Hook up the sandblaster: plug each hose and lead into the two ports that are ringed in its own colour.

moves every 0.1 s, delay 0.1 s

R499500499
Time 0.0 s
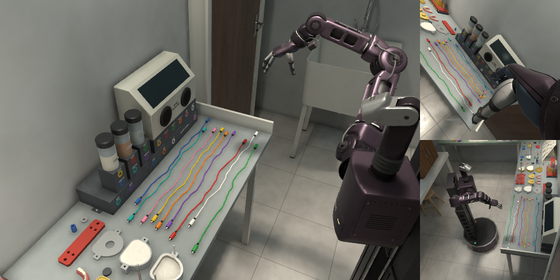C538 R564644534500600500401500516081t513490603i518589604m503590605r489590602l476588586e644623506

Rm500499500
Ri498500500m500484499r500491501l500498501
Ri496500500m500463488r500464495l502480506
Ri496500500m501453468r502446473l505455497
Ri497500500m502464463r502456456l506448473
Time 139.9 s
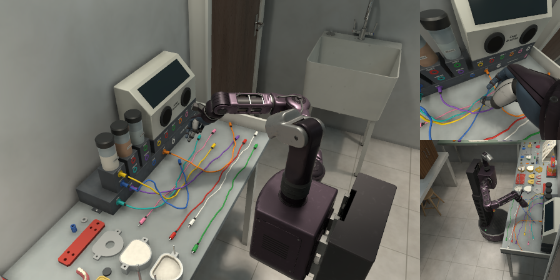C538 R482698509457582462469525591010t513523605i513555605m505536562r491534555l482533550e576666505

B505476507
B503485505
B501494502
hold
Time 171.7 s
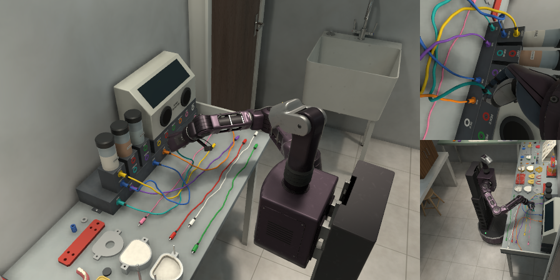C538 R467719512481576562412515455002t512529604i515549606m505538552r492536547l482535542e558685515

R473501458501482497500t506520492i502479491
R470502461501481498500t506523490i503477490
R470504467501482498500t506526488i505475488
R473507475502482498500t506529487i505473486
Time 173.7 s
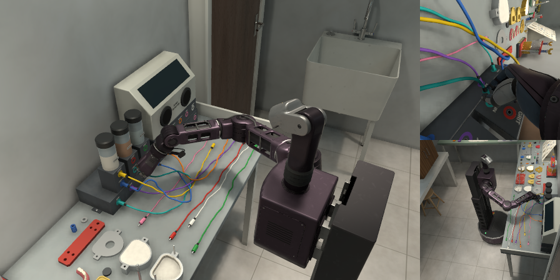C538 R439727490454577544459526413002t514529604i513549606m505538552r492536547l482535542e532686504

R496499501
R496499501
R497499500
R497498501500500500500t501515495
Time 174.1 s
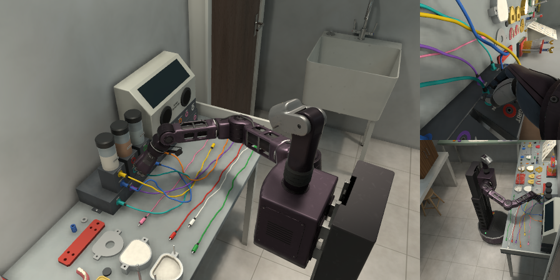C538 R438727491455578543460526412002t515529604i513549606m505538552r492536547l482535542e529686503

Rt500518493i503482493
Rt501520492i504480491
Rt501523490i504477489
Rt502526488i505475487
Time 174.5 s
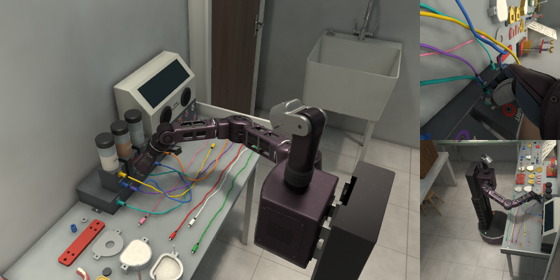C538 R437727491455578543460525412002t515529604i513549606m505538552r492536547l482535542e529686503

Rt502530486i506471485
R498499500
R497499501
R495499502i506471484
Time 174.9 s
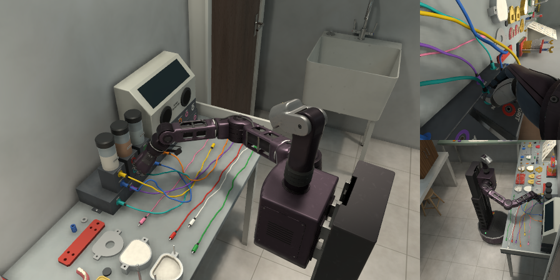C538 R437727491455578543460526412002t514529604i514549606m505538552r492536547l482535542e529686503

R495500502
R494500502
R494500503
hold
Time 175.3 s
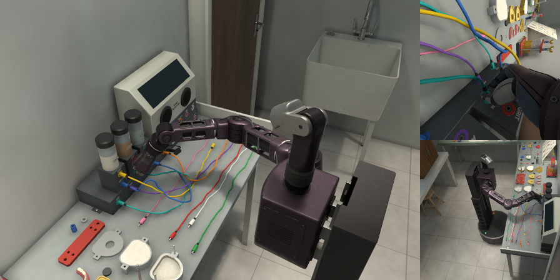C538 R436727491456579543460525412001t515530604i513549606m505538552r492536547l482535542e528686502

hold
R497500502t500522490i504477489
R499500500t499508498i501492498
R499500500t500499500i500501500
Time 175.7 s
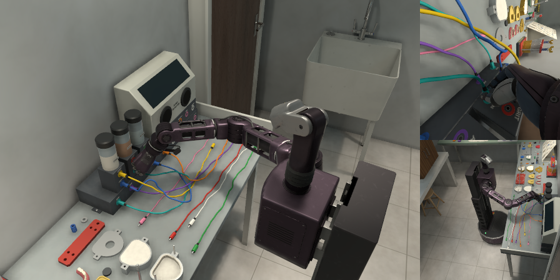C538 R436727491456579543460525412002t516529604i513549606m505538552r492536547l482535542e528686502

Rt500497500i499503500
Rt500495499i499505499
R500499498t498494500i499506499m500499504r500500501l500499503
R504499496t497495500i499504500m500499503r500498505
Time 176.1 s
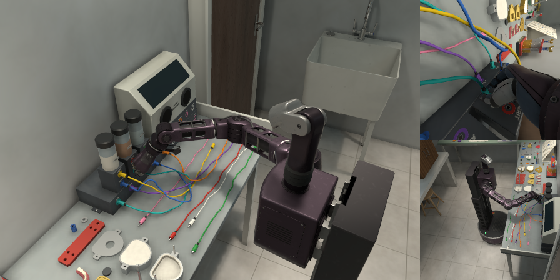C538 R436727492455578543460525412008t516525604i513553606m505538552r492536547l482535542e528686502

R507500495500501500500t498498500i500502500m500499506r500499504l500498505
R509500495500502500500t498501500m500500503l500499502
R508500496i500499500r500498503l500500501
R505500496i500499500m500500502r500498503l501500501
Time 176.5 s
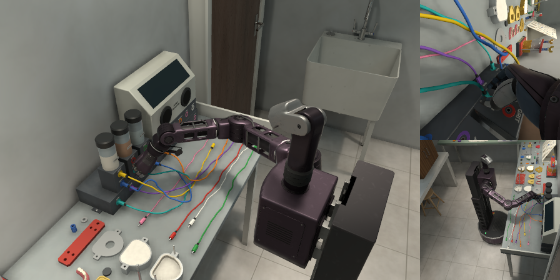C538 R439727490456578544458525413012t513522604i513557606m505537558r492535551l481533547e531686504

hold
hold
Rm500500502r500501501l500500501
Rt500505500i500494500m500500503r500501501l500500502
R501500500r500501501
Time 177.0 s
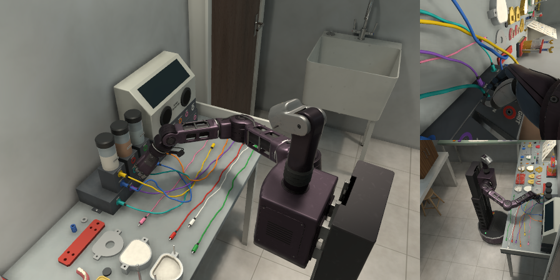C538 R439727490456578544458525413010t512523605i513556606m506536560r492533554l482533548e531686504

R502501501t500505500i500493500
Rt500505500i501493500
R501500499t500505500i501493500
Rt500505500i501493499
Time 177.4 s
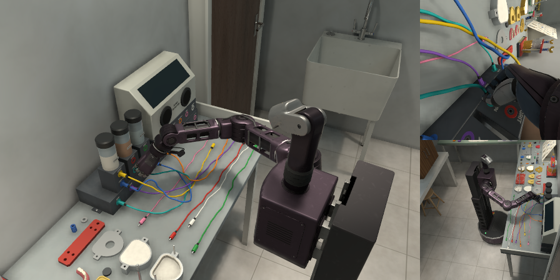C538 R440728490456578544458525413002t512528605i513549606m506536562r492534555l482533550e531686504

Rt501504499i501495498
Rt501511497i502488496m500500498r500500498l500500499
Rt502516495i503484494m500500497l500500498
R500498498t501515495r500500497l501500498
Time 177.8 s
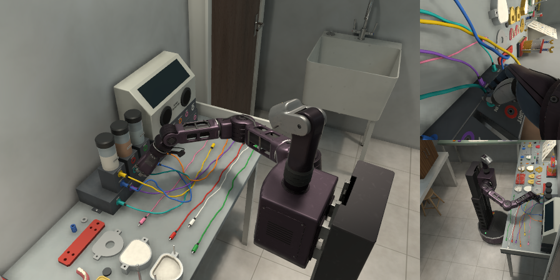C538 R440728490456578544458525413000t513530605i514546606m506536561r492534554l482533549e532686504

R499498497m500500497l501500498
R498498497m500500497r500500498l501500498
R497498498r500500498l500500498
R496499500m500500497r500500498l500500498
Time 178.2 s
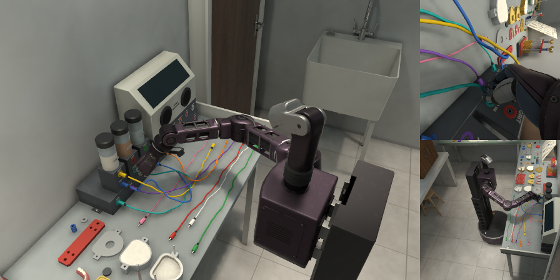C538 R440727490456578544458525413000t514530605i519544606m506536558r492534552l483533547e531686504

R495499501
R493499501m500500498r500500498l500500498
R492499502
Rm500501498r500501498l500501499
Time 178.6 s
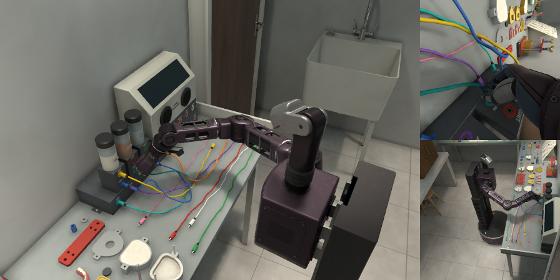C538 R439727490457579544458526413000t515530605i520545606m506536555r492534550l482533545e530686503

hold
hold
R493499500t498517494i496484493r499501499l500501499
R492498500t498519493i497482492
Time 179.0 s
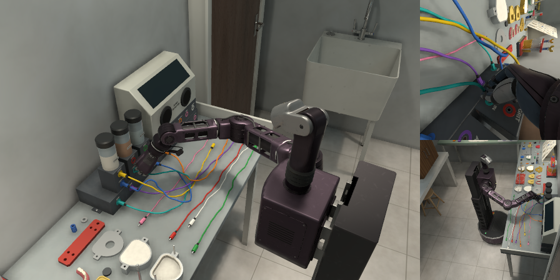C538 R439727491457579544458526413000t516530605i520545606m506537553r492534548l482534544e529686503

R491498501
R489499502i498481491r500501499
R488500504
R488501505
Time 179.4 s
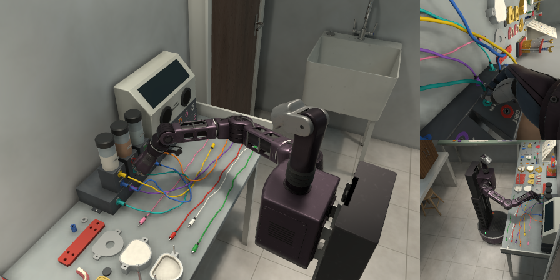C538 R438726490457579544458525413000t517531605i515546606m506537553r491535547l482535543e528686502

R489500506501501501500
hold
hold
hold
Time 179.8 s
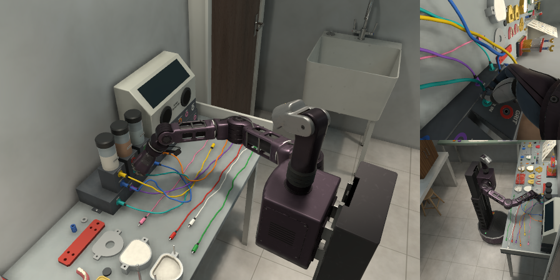C538 R437726490457579544458526413000t518530605i515545606m506537553r492536547l482535543e527686501

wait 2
R491501508
R491501509
R489501510
R488501509
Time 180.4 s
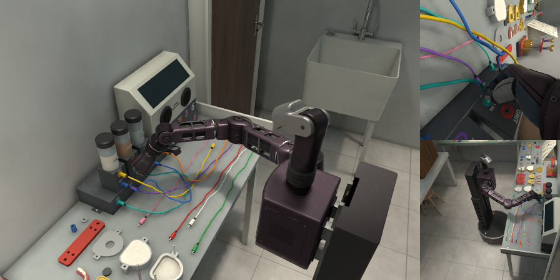C538 R437726490457579544458526413000t518530605i515545606m506537553r492536547l482535543e527686501

hold
hold
R490500507
R493499504t496513495i501487495m500500502r500500501l500500501
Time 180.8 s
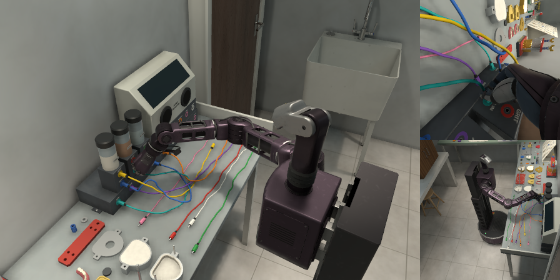C538 R437726490457579544459526413000t518530605i515545606m506537553r492536547l482535543e527686501

R498495500t495502498i499500499m500499506r500499505l501499505
R505490496t495495499i498509499m500499507l500499504
R511482490500501501500t495494499i498510499m500500505r500498507l501498506
R519476485499502501500t497493500i498510499m500500504r500499504e513486511
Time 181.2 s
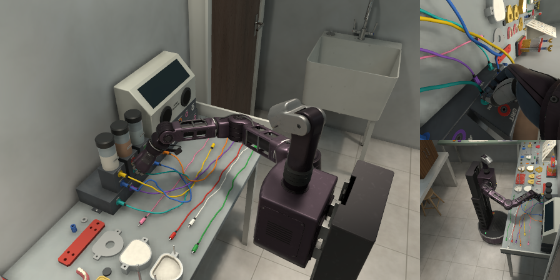C538 R438724489457579544458526413001t514528604i514548605m506536559r492535551l482534547e529685503

R525472483498505502500t499496500i499505500m500500502
R530473483497507502500t500499500r500500501l500500501
R531474483497508501500m500500501
R531474483497509501500
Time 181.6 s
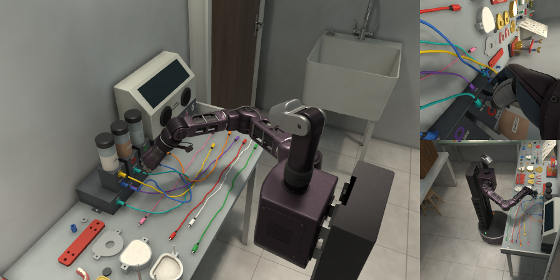C538 R449713483458579545450522416010t513523604i513556605m506537562r492534555l482533550e536680508

R528478485497509502500i500499500
R525481487497508502500
R520485489497506501500
R515489491498504500500
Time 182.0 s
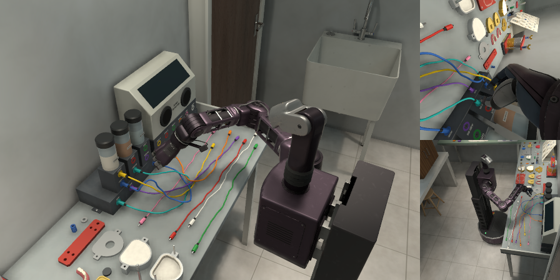C538 R461704477462580547440517422010t513523604i513555605m506536562r492534555l482533550e543676512

R507494495
R502497498500501500500
hold
hold
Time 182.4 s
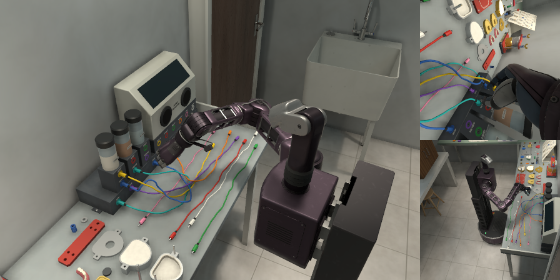C538 R464701475463580547437515424010t513523604i513555605m506536562r492534555l482533550e545675512

R500500500
R500503508500504500500
R501512530499515500500e514499505
R507525562498528500500e529500509
R519536592497540501500e540502510
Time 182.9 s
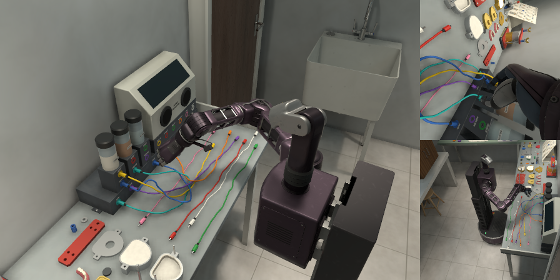C538 R464704482468581550430515430010t513524604i513555605m506536562r492534555l482533550e547675513

R539545614498549502500e552501510
R563549625501554504500e559500507
R587548624504554506500e562502502
R603543610507549506500e561503497
